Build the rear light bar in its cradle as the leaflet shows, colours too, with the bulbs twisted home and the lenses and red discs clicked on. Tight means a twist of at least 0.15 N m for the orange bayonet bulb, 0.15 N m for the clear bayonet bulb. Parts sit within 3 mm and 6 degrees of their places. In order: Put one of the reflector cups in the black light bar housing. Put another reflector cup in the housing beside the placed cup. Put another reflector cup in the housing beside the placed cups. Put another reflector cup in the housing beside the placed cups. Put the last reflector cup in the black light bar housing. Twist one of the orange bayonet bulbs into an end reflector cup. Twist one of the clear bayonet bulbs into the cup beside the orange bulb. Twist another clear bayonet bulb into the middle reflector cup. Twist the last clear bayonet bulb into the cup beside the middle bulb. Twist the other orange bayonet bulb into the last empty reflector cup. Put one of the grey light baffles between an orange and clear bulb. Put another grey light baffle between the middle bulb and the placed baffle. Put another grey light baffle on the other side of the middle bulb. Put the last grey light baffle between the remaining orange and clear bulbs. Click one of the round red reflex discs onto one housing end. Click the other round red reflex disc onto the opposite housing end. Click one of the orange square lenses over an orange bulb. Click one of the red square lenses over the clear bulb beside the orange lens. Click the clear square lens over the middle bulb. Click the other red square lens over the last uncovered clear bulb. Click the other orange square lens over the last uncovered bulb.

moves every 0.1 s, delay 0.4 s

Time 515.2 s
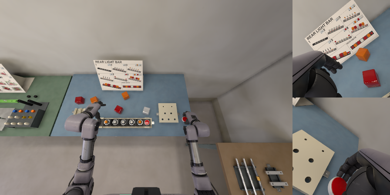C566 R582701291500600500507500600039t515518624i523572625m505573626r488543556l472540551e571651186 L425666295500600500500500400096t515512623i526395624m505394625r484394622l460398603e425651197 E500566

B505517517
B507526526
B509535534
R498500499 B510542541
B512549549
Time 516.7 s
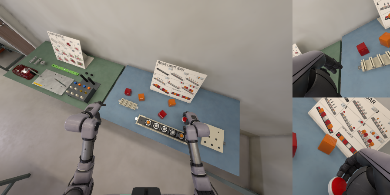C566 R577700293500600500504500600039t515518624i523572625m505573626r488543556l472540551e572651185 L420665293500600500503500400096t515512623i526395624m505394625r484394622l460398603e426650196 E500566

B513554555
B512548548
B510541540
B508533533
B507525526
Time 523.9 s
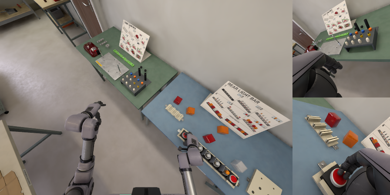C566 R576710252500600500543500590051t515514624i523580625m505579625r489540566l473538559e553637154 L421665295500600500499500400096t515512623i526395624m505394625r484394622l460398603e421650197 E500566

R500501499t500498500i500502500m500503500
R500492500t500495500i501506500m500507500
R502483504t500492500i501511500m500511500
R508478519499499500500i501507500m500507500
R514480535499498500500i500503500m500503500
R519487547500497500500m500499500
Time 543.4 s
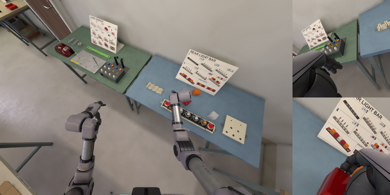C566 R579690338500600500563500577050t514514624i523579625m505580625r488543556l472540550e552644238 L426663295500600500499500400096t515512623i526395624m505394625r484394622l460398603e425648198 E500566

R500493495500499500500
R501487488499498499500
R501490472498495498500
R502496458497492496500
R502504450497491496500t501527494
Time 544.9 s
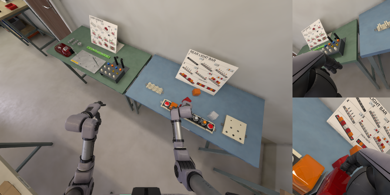C566 R580700313508600495551500586050t515514624i523579625m505580625r488543556l472540550e552650214 L426663295500600500499500400096t515512623i526395624m505394625r484394622l460398603e425648198 E500566

R499502501
R498504501
R499504500
R500503499
R501502499501500500500
R501502500
R499502501502500499500
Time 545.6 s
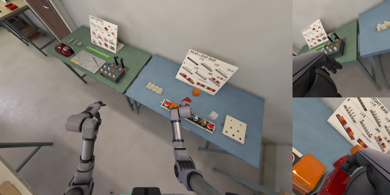C566 R580701314508600495551500586050t515514624i523579625m505580625r488543556l472540550e552650214 L426663295500600500499500400096t515512623i526395624m505394625r484394622l460398603e425648198 E500566

R497502501503500499500
R497502499504500500500
R500503498506499501500
R501504498506499503500
R502504498504500504500
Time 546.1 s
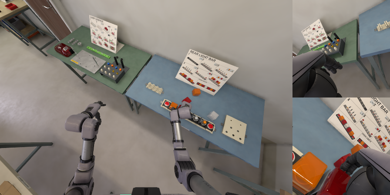C566 R580702314508600497551498586050t515514624i523579625m505580625r488543556l472540550e552650214 L426663295500600500499500400096t515512623i526395624m505394625r484394622l460398603e425648198 E500566

R501503498503500503500
R499503497
R499503498499500502500
R500503500497500502500
R502504502496500503500
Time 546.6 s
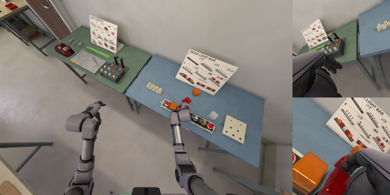C566 R580704313505600505551493586050t514514624i523579625m505580625r488543556l472540550e553651209 L426663295500600500499500400096t515512623i526395624m505394625r484394622l460398603e425648198 E500566

R502504503495500503500
R502504503496500502500
R501505502
R500505500
R500506500
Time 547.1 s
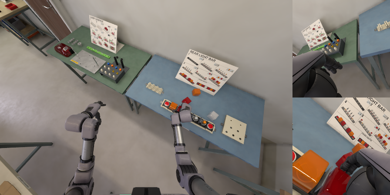C566 R580705313502600504551496586050t515514624i523579625m505580625r488543556l472540550e554651210 L426663295500600500499500400096t515512623i526395624m505394625r484394622l460398603e425648198 E500566

R500507499
R500508499
R499508499
R500500500t503529495i499490499m500489498
R499500499i499489499
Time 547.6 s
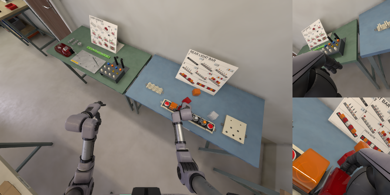C566 R581707313500600500551500586050t514513624i523578625m505579625r488543556l472540550e556650212 L426663295500600500499500400096t515512623i526395624m505394625r484394622l460398603e425648198 E500566

Rt502528495i499488498m500488497
hold
hold
hold
Rt502524496i499489498m500489497
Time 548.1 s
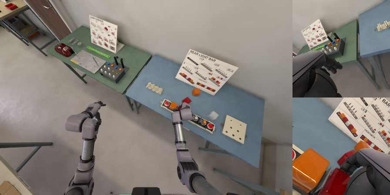C566 R581707313500600500551500586050t514513624i523578625m505579625r488543556l472540550e556650212 L426663295500600500499500400096t515512623i526395624m505394625r484394622l460398603e425648197 E500566

R499500500t501510499i500495500m500495499
Rt500499500i500501500m500500501
R499499500m500501500
Ri500501500
R500497500t500499500m500501499
R500489500t500498500i500502500m500502500
R501479500t500494500i501506500m500506500r500499502l500499502
R504466499t501493500i501508500m500507500r500499505l500499504
R512458498500501500500t501496500r500497506l500499505
R530468495500504500500i500502500r500498506l500499505
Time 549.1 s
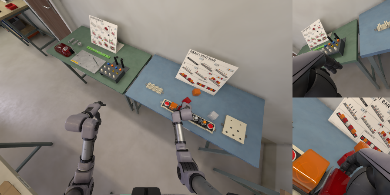C566 R581706313500600500551500586055t514510624i524581625m505581625r488543556l472540550e555650212 L426662295500600500499500400096t515512623i526395624m505394625r484394622l460398603e425648198 E500566

R547485492499506500500r500499505l500499504
R557495490499507500500l500499504
R557498491500507500500r500500502
R556499491500507500500r500500501
R555500491500507500500
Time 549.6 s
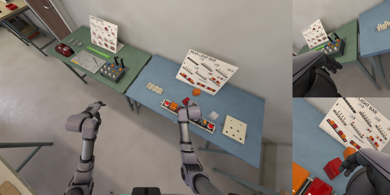C566 R589690312500600500554500584069t515505624i524588625m505588625r489540563l473538556e561651211 L425662295500600500499500400096t515512623i526395624m505394625r484394622l460398603e425648197 E500566

R557500491500507499500
R557500491500507499500
R557500490500507500500
R556501490500507500500
R551508492500506499500
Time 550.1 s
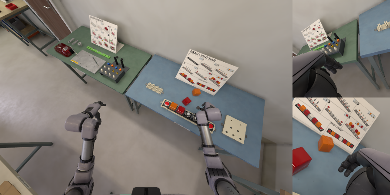C566 R619689307499600500565500576068t515505624i524588625m505588625r489540566l473538559e589645207 L426662295500600500499500400096t515512623i526395624m505394625r484394622l460398603e425648198 E500566

R542517493500506499500
R526522496
R509521498
R500514500
R499506500
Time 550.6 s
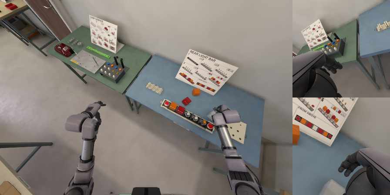C566 R648692301500600499574500568068t515505624i524588625m505588625r489540566l473538560e609634205 L426663295500600500499500400096t515512623i526395624m505394625r484394622l460398603e425648197 E500566

R500500501501500500500
R500500500
hold
R499501500t500503500i500498500m500498500
R499506499499501500500t500505500
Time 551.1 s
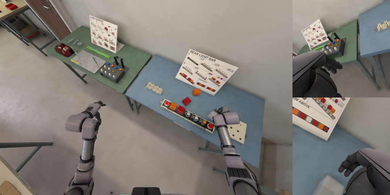C566 R653699301500600500575500566068t515505624i524588625m505588625r489540566l473538560e608635208 L426662295500600500499500400096t515512623i526395624m505394625r484394622l460398603e425648198 E500566

R499512499t500502500i500499500m500499500
R499519499
R499521499
R500519499
R500513500
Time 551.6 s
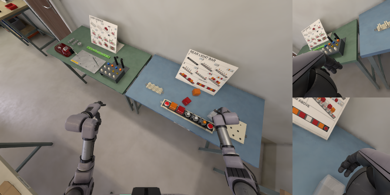C566 R653700300500600500575500566064t515508624i524586625m505587625r489540566l473538560e607635208 L426663295500600500499500400096t515512623i526395624m505394625r484394622l460398603e425648198 E500566

R500508500
hold
R500500500
hold
Rt500502500i500498500m500498500
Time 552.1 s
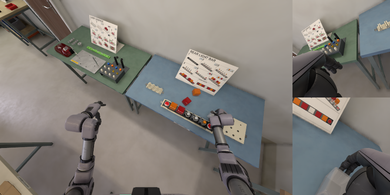C566 R652709300500600499576501566064t515507624i524586625m505587625r489540566l473538560e603638212 L426662295500600500499500400096t515512623i526395624m505394625r484394622l460398603e425648198 E500566

Rt500505500i500495500m500495500
Rt500505500
Rt500505500i500495500m500495500
Rt500504500i500495500m500495500
Rt500499500i500495500m500495500
Rt500505500i500498500m500498500
Rt501516498i500495499m500495498r500501498l500500498
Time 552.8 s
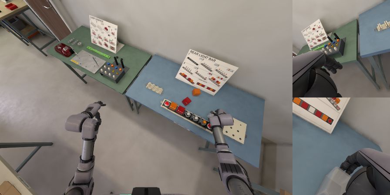C566 R652709300500600499576501566056t515511624i524582625m505583625r489540566l473538560e602638212 L426663295500600500499500400096t515512623i526395624m505394625r484394622l460398603e425648198 E500566

Rt502527496i499491499m500491498r500500497
Rt502527495i499488498m500489497r500500497l500500497
R500498500t502527495i499486498m500486497r500500497
R500492500i499485498r500500497l500500498
R500482500r500500497l500500498
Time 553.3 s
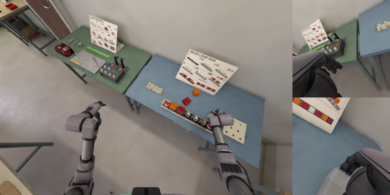C566 R652709300500600499576501566052t515512624i523580625m505580625r489540565l473538559e602638212 L426662295500600500499500400096t515512623i526395624m505394625r484394622l460398603e425648198 E500566

R501468500i499486498r500501497l500500498
R499458501
R493455501500499499500t502527494r500501498l500501498
R484458501500498499500
R469476502499495500500r500501498l500501498
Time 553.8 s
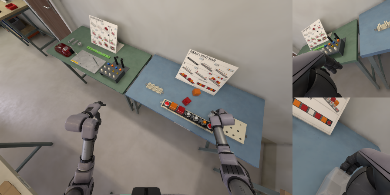C566 R652706300500600500576500566050t515514624i523579625m505580625r489540560l473538555e604637210 L426662295500600500499500400096t515512623i526395624m505394625r484394622l460398603e425648198 E500566

R454491503498492500500
R446499504498491499500
R447501504498492498500r500501499l500501499
R448500504498492498500
R446500505498491499500
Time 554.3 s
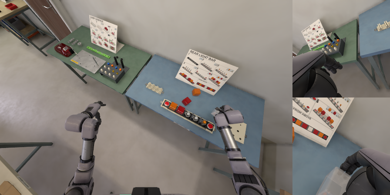C566 R646686301502600500573499568050t515514624i523579625m505580625r488542557l473539553e611633203 L426663295500600500499500400096t515512623i526395624m505394625r484394622l460398603e425648198 E500566

R447500504499491499500
R449501504499492499500
R454507503499493498500
R461514503499493499500
R477523502
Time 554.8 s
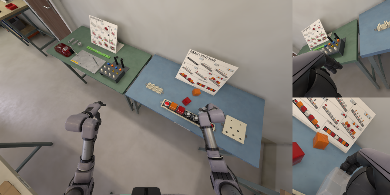C566 R618686303505600497562500579050t515514624i523579625m505580625r488543555l472540551e590645204 L426662295500600500499500400096t515512623i526395624m505394625r484394622l460398603e425648198 E500566

R492528501
R500526500500500500500
R501521499
R500511500
hold
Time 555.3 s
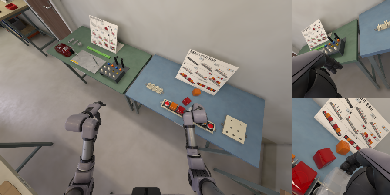C566 R596692304508600496551500586050t515514624i523579625m505580625r488543555l472540551e568650205 L425662295500600500499500400096t515512623i526395624m505394625r484394622l460398603e425648198 E500566

hold
hold
Rt503527494
R501502499
R501503498
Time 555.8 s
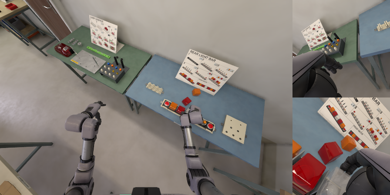C566 R596700305508600496551500586050t515514624i523579625m505580625r488543555l472540551e566650205 L426662295500600500499500400096t515512623i526395624m505394625r484394622l460398603e425648198 E500566

R501503498500499500500
R501503499
R501503500
R501502500501500500500
R499501500502500499500
R497502500503500498500
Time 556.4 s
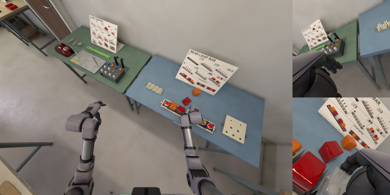C566 R596701304508600496551500586050t515514624i523579625m505580625r488543555l472540551e567650204 L426663295500600500499500400096t515512623i526395624m505394625r484394622l460398603e425648198 E500566

R497503500504500500500
R499503498506500501500
R502503498506500503500
R502504498505500504500
R501503497503500503500
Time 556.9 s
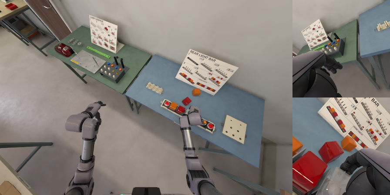C566 R596703304509600499551496586050t515514624i523579625m505580625r488543555l472540551e566650203 L426662295500600500499500400096t515512623i526395624m505394625r484394622l460398603e425648198 E500566

R500502496501500502500
R500503498499500502500
R501503501497500502500
R502504502495500502500
R502504503495500503500
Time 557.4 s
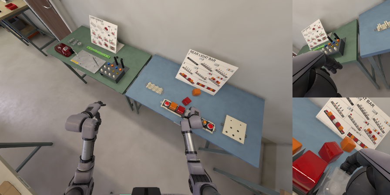C566 R596704303505600507551492586050t515514624i523579625m505580625r488543555l472540551e568650199 L426663295500600500499500400096t515512623i526395624m505394625r484394622l460398603e425648198 E500566

R502504502497499502500
R501505501
R500505500499500500500
R500506500
R500507500
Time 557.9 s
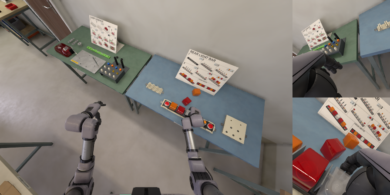C566 R597706304500600501551499586050t515514624i523579625m505580625r488543555l472540551e570650202 L426662295500600500499500400096t515512623i526395624m505394625r484394622l460398603e425648198 E500566

R500508499
R500509498
R500500500t503529495i499489499m500489498
R500500499t502529495i499488499
R500501499
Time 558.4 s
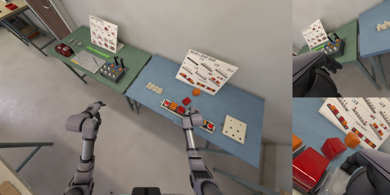C566 R597707304500600500551500586050t515513624i523578625m505578625r488543555l472540551e570650203 L426663295500600500499500400096t515512623i526395624m505394625r484394622l460398603e425648197 E500566

Rt502528495i499487498m500487497
hold
hold
R500501499t501524496i499489498m500489497
R500500499t500510499i500495499m500495499
Rt500499500i500501500m500500501
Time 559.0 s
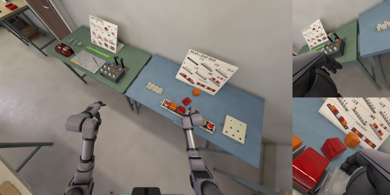C566 R597707304500600500551500586051t515513624i523579625m505579625r488543555l472540551e570650203 L426662295500600500499500400096t515512623i526395624m505394625r484394622l460398603e425648198 E500566

R500499499m500501500
Rt500499500
R500497499i500501500m500500499
R500490500t500498500i500502500m500501500
R500479501t500495500i500505500m500505500r500499502l500499502
R501465504500501500500t500493500i501508500m500509500r500498506l500499504
R501458509500504500500t500495500i501506500m500506500r500497507l500499505
R502467525500510500500i500502500r500498506l500499505
R503483540500516500500r500499505l500499504
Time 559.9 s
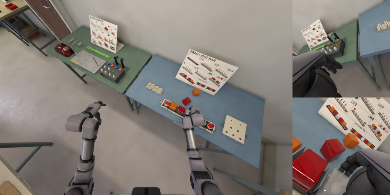C566 R597704304500600500551500586057t515511624i524582626m505582626r488543555l472540551e570650202 L426662295500600500499500400096t515512623i526395624m505394625r484394622l460398603e425648198 E500566

R503494549500519500500
R504499549500520500500
R504509545500518500500t500501500l500500501
R503517538500515499500
R501522523500509499500
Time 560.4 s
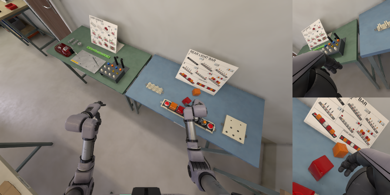C566 R598689316500600500565500576069t515505624i524588626m505589626r489540565l473538558e569650214 L426662295500600500499500400096t515512623i526395624m505394625r484394622l460398603e425648198 E500566

R501522510501504499500
R501515501
R500506499
hold
hold
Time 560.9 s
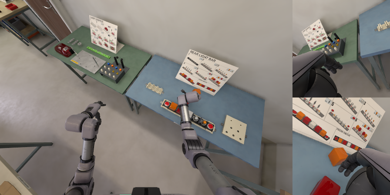C566 R600696334500600500582500557068t515505624i524588626m505589626r489540566l473538559e564643239 L426662295500600500499500400096t515512623i526395624m505394625r484394622l460398603e425648197 E500566

R499507501500502500500t500502500i500499500m500498500
R498514503499504501500t500503500m500499500
R498519503t500509500i500497500m500496499r500501499l500500499
R500520501500501500500t500501500i500499500m500499500r500500501l500499500
R500519499r500500501l500500501
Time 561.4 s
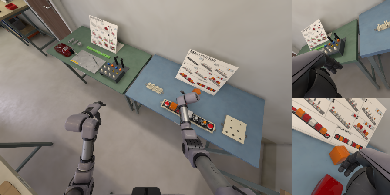C566 R600699334501600501583499556068t515505624i524588626m505589626r489540566l473538559e564643240 L426663295500600500499500400096t515512623i526395624m505394625r484394622l460398603e425648198 E500566

R500514499t500496500l500500501
R500507501
hold
hold
hold
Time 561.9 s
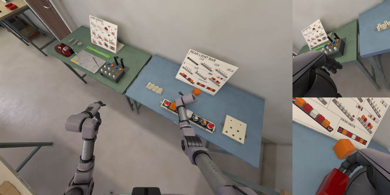C566 R599708335500600499584500554063t515509624i524586626m505587625r489540566l473537560e563641244 L426663295500600500499500400096t515512623i526395624m505394625r484394622l460398603e425648198 E500566

R500500499t500502500i500499500m500498500
Rt500505500i500496500m500495500
Rt500505500m500495500
Rt500505500i500496500m500495500
Rt500504500i500495500m500495500
Rt500499500m500499500
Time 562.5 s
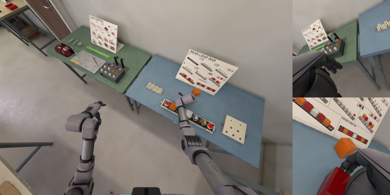C566 R599710335500600500584500554063t515508624i524586626m505586626r489540566l473538560e563641244 L426662295500600500499500400096t515512623i526395624m505394625r484394622l460398603e425648198 E500566

Ri500499500
Rt500510499i500497499m500495498r500500499l500500499
Rt501521497i499492499m500490498r500500497l500500497
Rt502528495i499488498m500487497
R500498501r500500497l500500497
R500491501t502527495i499486499m500485497r500500497l500500498
R500480500r500500497l500500498
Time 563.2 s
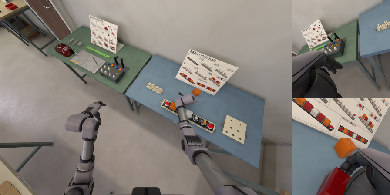C566 R599710335500600500584500554054t515512624i523580625m505580625r489540566l473538560e563641244 L426662295500600500499500400096t515512623i526395624m505394625r484394622l460398603e425648198 E500566

R500466499i499487498r500500497l500500498
R501454498
R504455489499496500500r500501497l500501498
R508464476498492499500
R512480460497487498500
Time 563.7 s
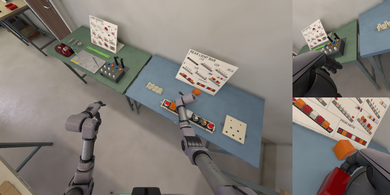C566 R599705335500600500584500554050t515514624i523579626m505579625r489540561l473538556e563641243 L426662295500600500499500400096t515512623i526395624m505394625r484394622l460398603e425648198 E500566

R515493450497483498500t503528494r500501498l500501498
R517500445497482498500
R516501446498482498500
R515504450498482498500
R514510454498484498500
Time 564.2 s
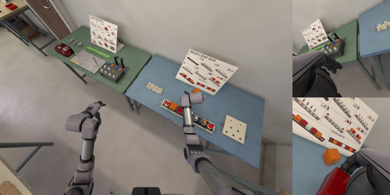C566 R602686326502600499578500562050t514514624i523579625m505579625r488541557l473538553e567646231 L426662295500600500499500400096t515512623i526395624m505394625r484394622l460398603e425648198 E500566

R509521470498490499500
R504529487499496500500
R500530498
R500524500
R500513500
